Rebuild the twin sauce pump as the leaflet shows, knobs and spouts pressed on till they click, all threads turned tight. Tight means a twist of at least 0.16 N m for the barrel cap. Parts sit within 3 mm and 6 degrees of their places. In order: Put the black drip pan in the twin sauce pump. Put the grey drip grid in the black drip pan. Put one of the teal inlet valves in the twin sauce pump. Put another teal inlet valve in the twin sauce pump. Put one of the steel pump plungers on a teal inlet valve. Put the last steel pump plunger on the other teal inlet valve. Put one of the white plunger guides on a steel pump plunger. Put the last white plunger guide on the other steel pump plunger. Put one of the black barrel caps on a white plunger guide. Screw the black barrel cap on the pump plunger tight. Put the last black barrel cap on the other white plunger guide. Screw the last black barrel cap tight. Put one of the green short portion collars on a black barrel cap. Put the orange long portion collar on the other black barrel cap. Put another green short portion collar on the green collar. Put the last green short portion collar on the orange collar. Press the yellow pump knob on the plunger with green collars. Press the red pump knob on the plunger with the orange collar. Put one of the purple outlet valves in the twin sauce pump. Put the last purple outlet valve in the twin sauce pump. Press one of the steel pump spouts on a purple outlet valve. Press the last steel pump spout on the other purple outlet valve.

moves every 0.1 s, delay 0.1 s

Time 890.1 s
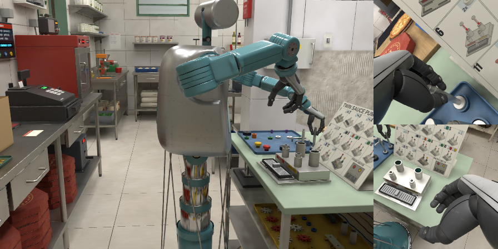C513 R576548529464583543593533514040t515519625i521574625m504574625e507520475 L662604667500600500400500505005t515465624i523445625m506444625e580539712

L499447498t500489497m500506497e500477507
L498445495i499505498e502476504
L495448487e504477500
L491453476500501500500e507479495
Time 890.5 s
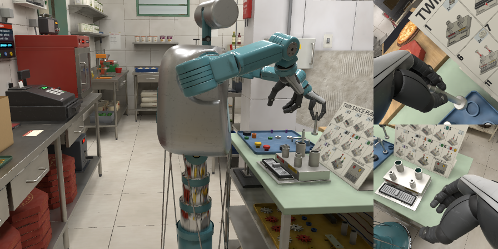C513 R576548529464583543593533514040t515519625i521574625m504574625e507520475 L661582666500600500400500504004t515464624i524446625m506444625e581529715

L487462464500502500500
L484471457500503500500
L482481452500503501500
L482489449500503501500
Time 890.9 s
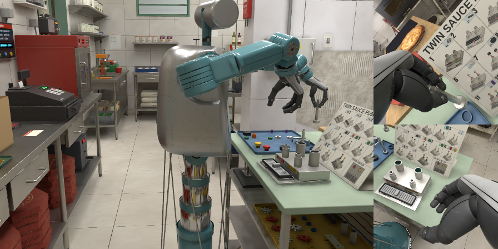C513 R576548529464583543593533514040t515519625i521574625m504574625e507520475 L655567650501600500400501508004t515464624i524446625m506444625e585524708

L481495448500503500500e515495472
L481498448500503500500e514496470
L480501448500503500500e514498466
L480504448500503500500e513501464
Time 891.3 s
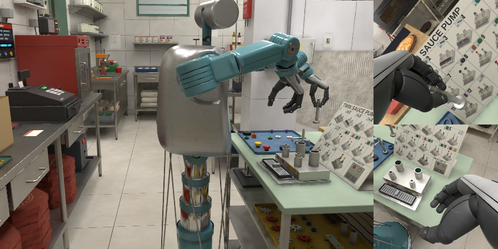C513 R576548529464583543593533514040t515519625i521574625m504574625e507520475 L647565628500600500401500512004t515464624i524446625m506444625e592522696

L481506448500503500500e511502463
L481506448500503500500e509503461
L480507448500503500500e507503459
L480508449e505504456
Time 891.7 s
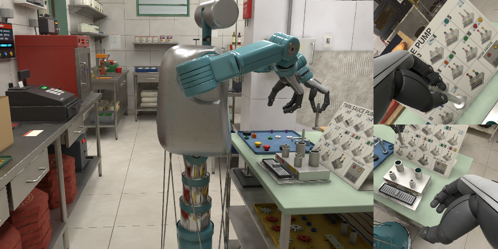C513 R576548529464583543593533514040t515519625i521574625m504574625e507520475 L639568606500600500401500516004t515464624i524446625m506444625e596523678

L482509452499502500500e502504459
L484511457499503500500
L487512465
L490515474500502500500
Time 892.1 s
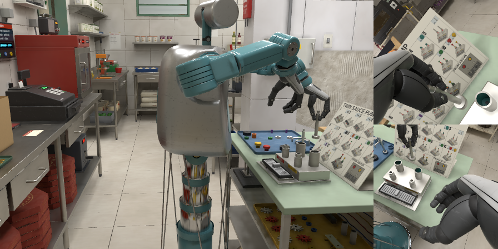C513 R576548529464583543593533514040t515519625i521574625m504574625e507520475 L631572586500600500402500520004t515464624i524446625m506444625e596526662

L494514484
L498511494
L500507499
L500503500
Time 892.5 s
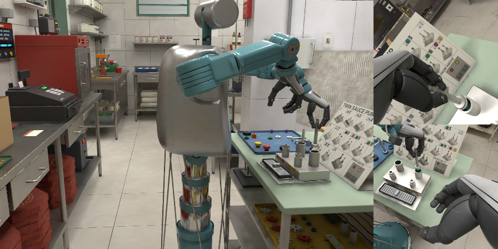C513 R576548529464583543593533514040t515519625i521574625m504574625e507520475 L629578580500600500402500521004t515464624i524446625m506444625e595529659

hold
hold
L500501501
L501502501t500489496i499504499m500507497
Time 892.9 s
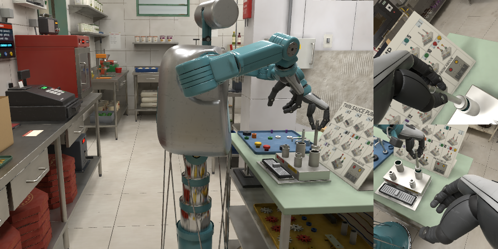C513 R576548529464583543593533514040t515519625i521574625m504574625e507520475 L629579580500600500402500521004t515464624i524446625m506444625e595529659

L501504501
L501505500
L500505500
L500505500
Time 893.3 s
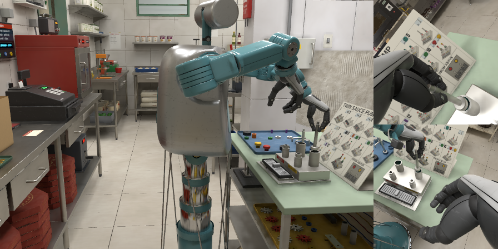C513 R576548529464583543593533514040t515519625i521574625m504574625e507520475 L630581580500600500402500521004t515464624i524446625m507444625e595530659

L500505500
L500505500
L500505500
L500505500
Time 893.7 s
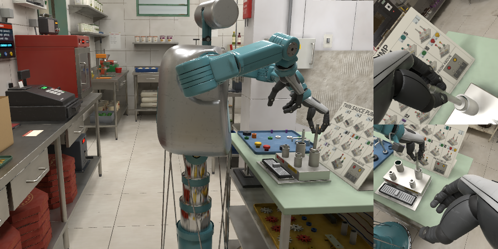C513 R576548529464583543593533514040t515519625i521574625m504574625e507520475 L630582580500600500402500521004t515464624i524445625m507444625e595531659

L500499500
hold
hold
hold
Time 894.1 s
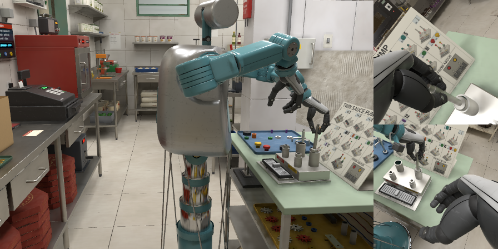C513 R576548529464583543593533514040t515519625i521574625m504574625e507520475 L630582580500600500402500521004t515464624i524445625m507444625e595531659

hold
hold
L500497501
L499494501
hold
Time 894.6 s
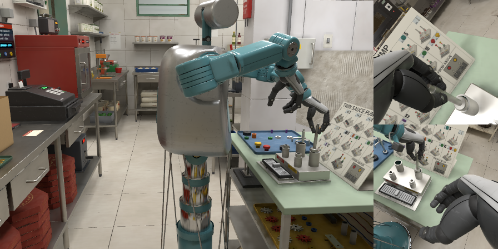C513 R576548529464583543593533514040t515519625i521574625m504574625e507520475 L629581581500600500402500521004t515464624i524445625m507444625e595531659

L500498500
hold
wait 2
L501501499
L503503498
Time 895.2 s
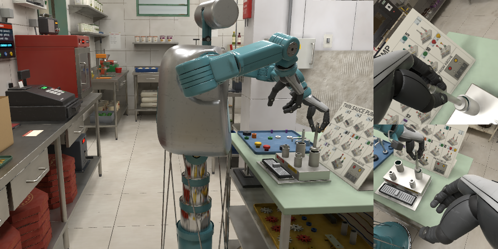C513 R576548529464583543593533514040t515519625i521574625m504574625e507520475 L630581581500600500402500521004t515464624i524445625m507444625e595531659

L502504499
L501505500m499508496
L500505500
L500506500
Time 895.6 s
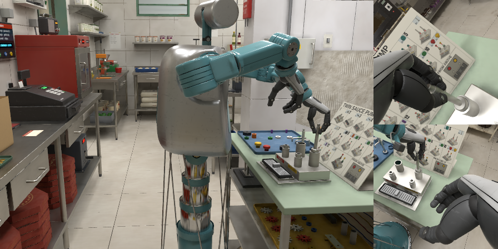C513 R576548529464583543593533514040t515519625i521574625m504574625e507520475 L630583580500600500402500521004t515464624i524445625m507444625e595532658

L500506500
L500505500
L500505500
L499505500
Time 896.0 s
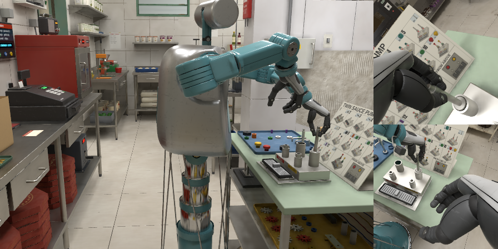C513 R576548529464583543593533514040t515519625i521574625m504574625e507520475 L630585580500600500402500521004t515464624i524445625m507444625e594533658

L500505500
L500505500
L500506500
L500506500
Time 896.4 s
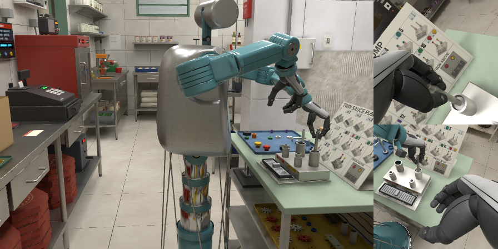C513 R576548529464583543593533514040t515519625i521574625m504574625e507520475 L630588580500600500402500521004t515464624i524445625m507444625e594535658

L500505500
L500505500
L500505500
L500505500
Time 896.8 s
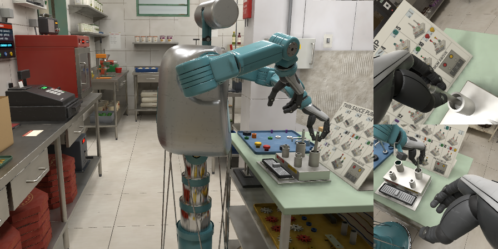C513 R576548529464583543593533514040t515519625i521574625m504574625e507520475 L630590580500600500402500521004t515464624i524445625m507444625e594536658

L500505500
L500505500
L500503500
L500500500
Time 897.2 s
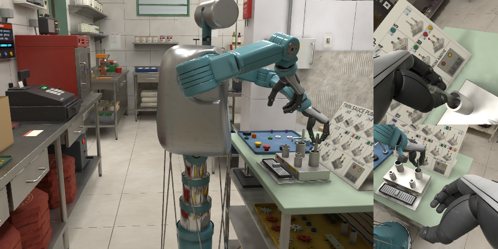C513 R576548529464583543593533514040t515519625i521574625m504574625e507520475 L630592580500600500402500521004t515464624i524446625m507444625e594537658

hold
hold
hold
hold
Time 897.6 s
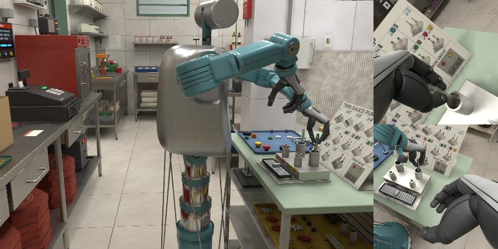C513 R576548529464583543593533514040t515519625i521574625m504574625e507520475 L630592580500600500402500521004t515464624i524446625m507444625e594537658

hold
Lt499491498i500503499m499507497
Lt500496499i500501500m500503499
Lt500501500i500499500m500499500
hold
Lt500501500i500498500m500498500
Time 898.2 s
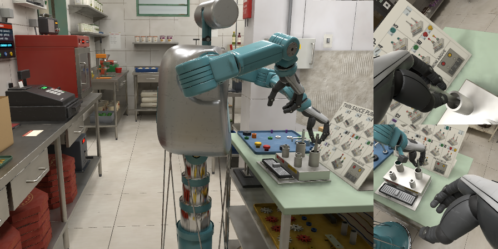C513 R576548529464583543593533514040t515519625i521574625m504574625e507520475 L630592580500600500402500521007t515466624i524444625m506443625e594537658

Lt500502500i500497500m500497500
Lt500504500i500495500m500494500
Lt500508500i500491500m500491500
Lm500493500
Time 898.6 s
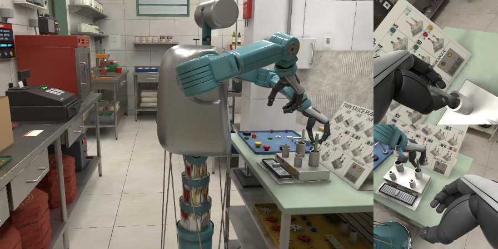C513 R576548529464583543593533514040t515519625i521574625m504574625e507520475 L630592580500600500402500521017t515471624i524439625m506437625e594537658

Lt500504500
Lt501500500m500499500
Lt500499500
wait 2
L499490500
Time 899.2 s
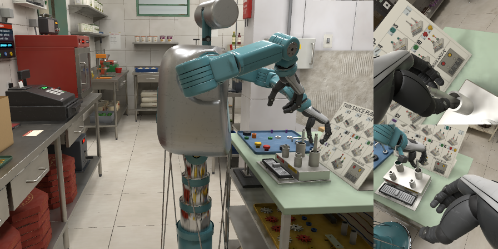C513 R576548529464583543593533514040t515519625i521574625m504574625e507520475 L630592580500600500402500521024t515473624i524434625m506433625e594537658

L500480501t500501500i500499500m500499500
L501472505
L502470511i500499500
L505475524
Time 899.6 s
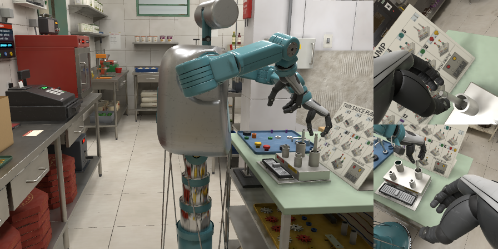C513 R576548529464583543593533514040t515519625i521574625m504574625e507520475 L631582582500600500402500521026t515474624i524433625m507433625e595532661

L508483538500499500500e503489538
L509492548e501493545
L510498551e498496546
L510502551
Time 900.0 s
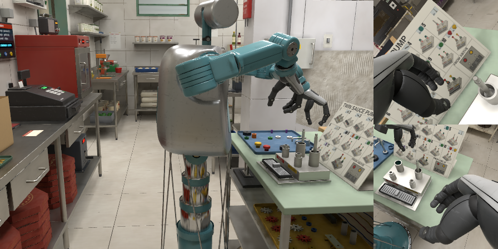C513 R576548529464583543593533514040t515519625i521574625m504574625e507520475 L634577601501600500402501520026t515474624i524433625m507433625e595529678

L510504551
L510507551500499501500
L510508551
L510509551501499500500
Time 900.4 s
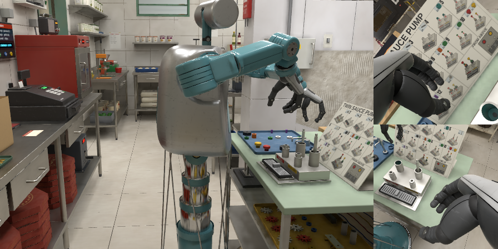C513 R576548529464583543593533514040t515519625i521574625m504574625e507520475 L639579623500600500402500519026t515474624i524433625m507433625e590531698

L509510550e482500537
L509510550500499500500e480499535
L510510550e479500533
L510512550e479502529
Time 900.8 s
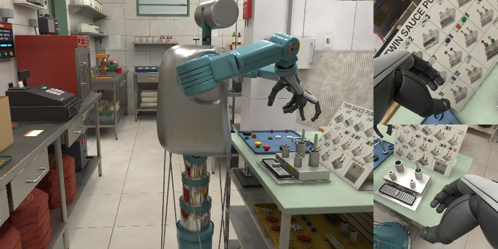C513 R576548529464583543593533514040t515519625i521574625m504574625e507520475 L643584644500600500402500518026t515474624i524433625m507433625e582531713

L510514549e479502526
L509515543500499500500
L507516536
L504514523
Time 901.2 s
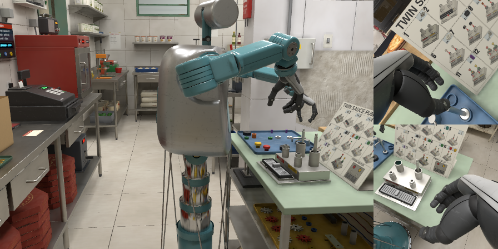C513 R576548529464583543593533514040t515519625i521574625m504574625e507520475 L646590663500600500402500517026t515474624i524433625m507433625e574533722

L502512513
L501507505
hold
hold
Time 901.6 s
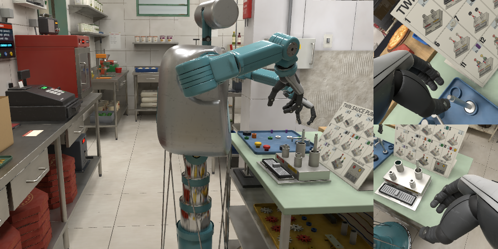C513 R576548529464583543593533514040t515519625i521574625m504574625e507520475 L647593666500600500402500517026t515474624i524433625m507433625e572534723

hold
L500507499
L500515499
L500523500
L500526500
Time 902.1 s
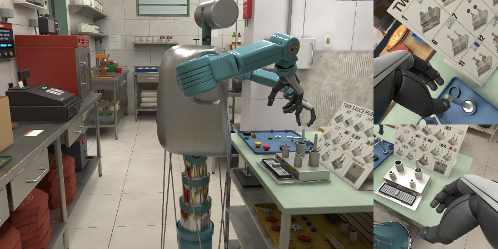C513 R576548529464583543593533514040t515519625i521574625m504574625e507520475 L647597666500600500402500517026t515474624i524433625m507433625e573537722

L500525500
L500520500
L500514500
L500509500
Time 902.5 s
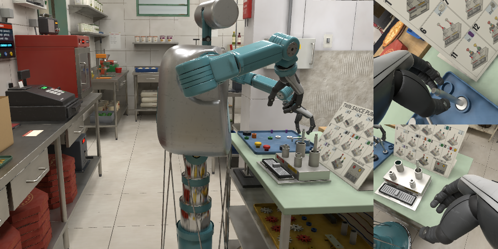C513 R576548529464583543593533514040t515519625i521574625m504574625e507520475 L647607666500600500402500517026t515474624i524433625m507433625e573541721

L500504500
hold
hold
Lt500497500i500503500m500503500
Lt500495500i500505500m500505500
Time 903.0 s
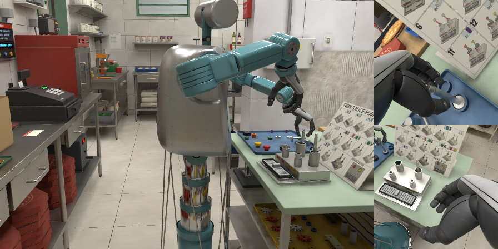C513 R576548529464583543593533514040t515519625i521574625m504574625e507520475 L647609666500600500402500517025t515474624i524434625m506433625e573541721

Lt500495500i500505500m500505500
Lt500496500i500506500m500505500
Lt500496500i500506500m500505500
Lt500496500i500506500m500505500
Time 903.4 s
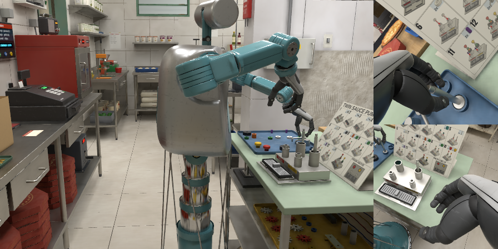C513 R576548529464583543593533514040t515519625i521574625m504574625e507520475 L647609666500600500402500517014t515468624i524440626m506439626e573541721

Lt500496500i500506500m500506500
Lt500496500i500506500m500506500
Lt500499499i499502499m500501499
Lt500494498i499502498m500502498
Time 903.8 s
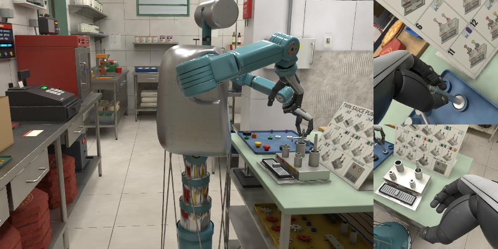C513 R576548529464583543593533514040t515519625i521574625m504574625e507520475 L647609666500600500402500517006t515466625i525446626m507444626e573541721

Lt501489496i499503498m499504497
Lt501491497m499504498
hold
Lt500493498
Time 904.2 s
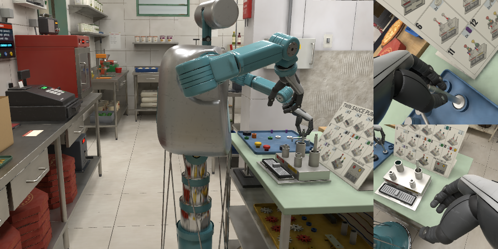C513 R576548529464583543593533514040t515519625i521574625m504574625e507520475 L647609666500600500402500517004t516464624i524446625m506444625e573541721

hold
hold
L500489500e502491501
L500477498
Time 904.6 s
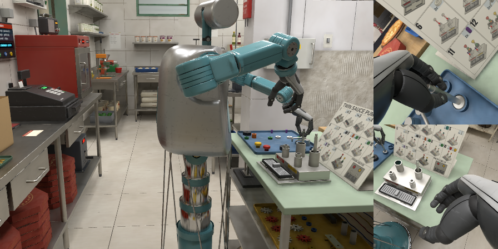C513 R576548529464583543593533514040t515519625i521574625m504574625e507520475 L647609666500600500402500517004t515464624i524446625m506444625e573540721

L497465491
L493459482
L488460470t500491498i498504499m500505498
L485466461500501501500t500490497i498505498m500506497
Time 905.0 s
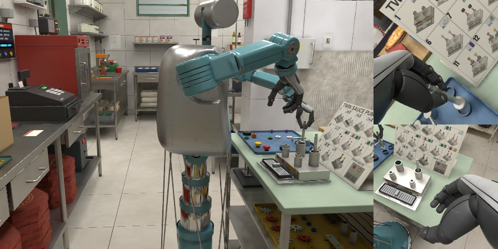C513 R576548529464583543593533514040t515519625i521574625m504574625e507520475 L645594661500600500401501517004t515464624i524446625m506444625e575534721

L483472456t501489497e518489482
L483475453500501500500i499506498m500507497
L482479452
L481481452500501500500
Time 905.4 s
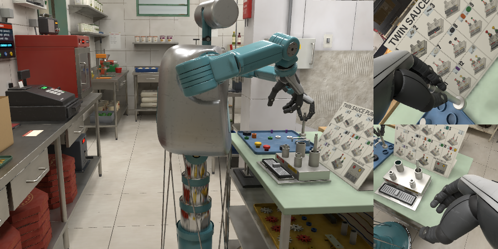C513 R576548529464583543593533514040t515519625i521574625m504574625e507520475 L638582642500600500402500518003t515464624i524446625m506444625e583531711

L481483451
L481485452500501500500e520492463
L483489456
L485494462500501501500
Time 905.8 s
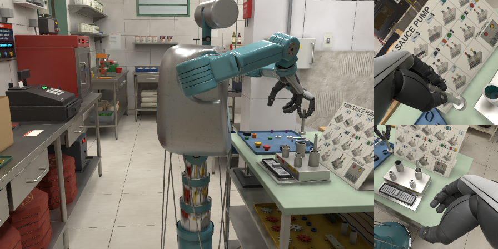C513 R576548529464583543593533514040t515519625i521574625m504574625e507520475 L629575619500600500402500520003t515464624i524447625m506444625e591529697

L488501471500501501500
L492507480
L496510490
L499509497
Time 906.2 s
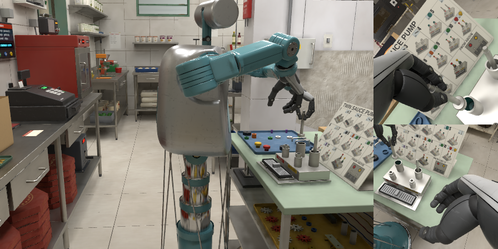C513 R576548529464583543593533514040t515519625i521574625m504574625e507520475 L625576610499600500402499520003t515464624i524447625m506444625e593530688

L500505500
hold
hold
hold
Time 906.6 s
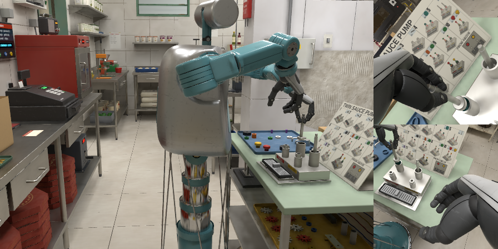C513 R576548529464583543593533514040t515519625i521574625m504574625e507520475 L625578610500600500402500520003t515464624i524447625m506444625e593531688

L501501500
L502502499
L502504499
L501505499
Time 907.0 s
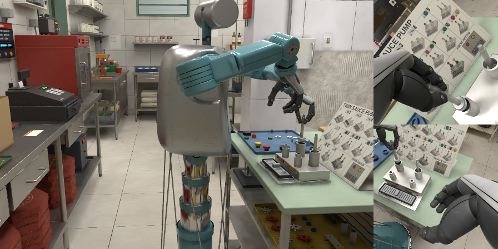C513 R576548529464583543593533514040t515519625i521574625m504574625e507520475 L626579609500600500402500521003t515464624i524447625m506444625e593532688

L500505500
L500505500
L500506501t500489496
L500506500
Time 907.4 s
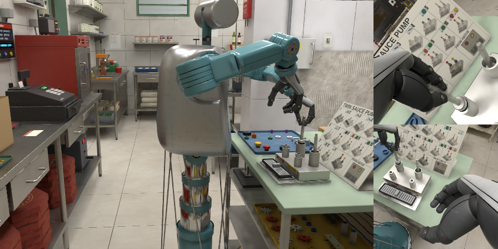C513 R576548529464583543593533514040t515519625i521574625m504574625e507520475 L626582609500600500402500521003t515464624i524447625m506444625e593533688

L500505500
L500505500
L500505500
L500505500e500499500
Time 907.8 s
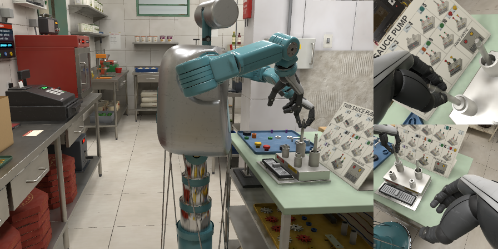C513 R576548529464583543593533514040t515519625i521574625m504574625e507520475 L626584610500600500402500520003t515464624i524447625m506444625e593535688

L500505500
L500505500
L499506500
L500505500
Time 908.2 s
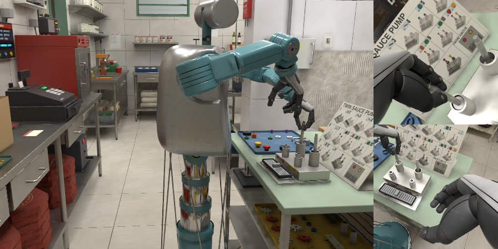C513 R576548529464583543593533514040t515519625i521574625m504574625e507520475 L626587610499600500402499520003t515464624i524447625m506444625e593535688

L500505500
L500505500
L500505500
L500505500
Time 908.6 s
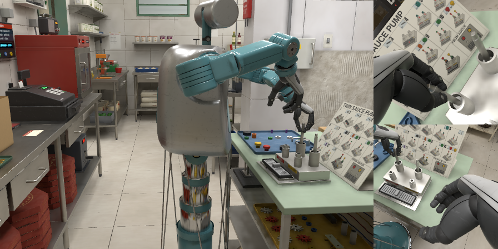C513 R576548529464583543593533514040t515519625i521574625m504574625e507520475 L626589610500600500402500521003t515464624i524447625m506444625e592537688

L500506500
L500506500
L500505500
L500505500
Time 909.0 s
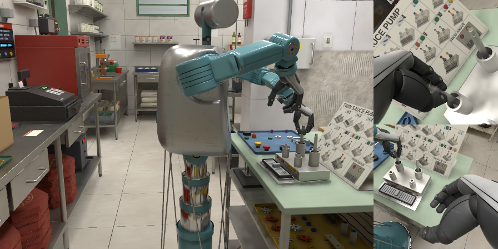C513 R576548529464583543593533514040t515519625i521574625m504574625e507520475 L626592609500600500402500521003t515464624i524447625m506444625e592538688

L500504500
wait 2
Lt500494498i499502499m500504498
Lt500499500i500499500m500501500
Lt500501500m500499500
